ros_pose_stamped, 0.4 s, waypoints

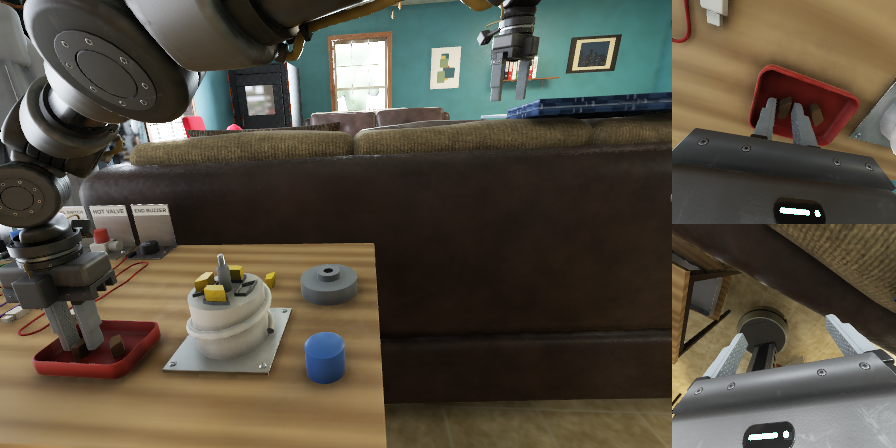R 487 -334 316, 0 0 -100, 0 -100 0, 110. L 629 539 26, 0 0 -100, -65 -76 0, 23. Camera 105 500 311, 74 -59 -33, -64 -77 -5
right_pose: {position: {x: 0.4872, y: -0.3343, z: 0.3156}, orientation: {x: 1.000, y: 0.000, z: -0.001, w: 0.000}}
right_gripper: {position: 0.1100}
left_pose: {position: {x: 0.6293, y: 0.5387, z: 0.0265}, orientation: {x: 0.939, y: -0.344, z: 0.000, w: 0.000}}
left_gripper: {position: 0.0227}

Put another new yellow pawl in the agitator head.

right_pose: {position: {x: 0.4869, y: -0.3346, z: 0.3157}, orientation: {x: 1.000, y: 0.000, z: -0.001, w: 0.000}}
left_pose: {position: {x: 0.6279, y: 0.5184, z: 0.0606}, orientation: {x: 0.940, y: -0.342, z: 0.000, w: 0.000}}
left_gripper: {position: 0.0317}
